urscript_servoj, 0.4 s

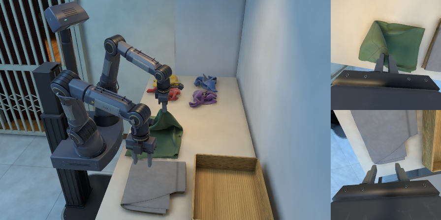R joints 25 9 6 88 -20 78 -96, 400 -422 221, 0 0 -100, 99 -17 0, 50. L joints -58 38 -34 83 -5 77 29, 437 17 207, 0 14 -99, 0 -99 -14, 11. Torso joints 434. Base. Camera 595 -1240 973, -10 85 -52, 99 11 -1
servoj([0.4395, 0.1499, 0.1048, 1.5275, -0.3519, 1.3606, -1.6802]) # right
rq_move(140) # right
servoj([-1.0154, 0.6617, -0.5919, 1.4538, -0.0807, 1.3509, 0.5112]) # left
rq_move(230) # left
set_torso([0.434])
set_base([0.000, 0.000, 0.0000])

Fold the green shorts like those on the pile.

servoj([0.4340, 0.1467, 0.1077, 1.5315, -0.3553, 1.3618, -1.6718]) # right
servoj([-1.0125, 0.6559, -0.5929, 1.4589, -0.0812, 1.3483, 0.5069]) # left
rq_move(242) # left
set_base([0.000, -0.048, -0.0008])
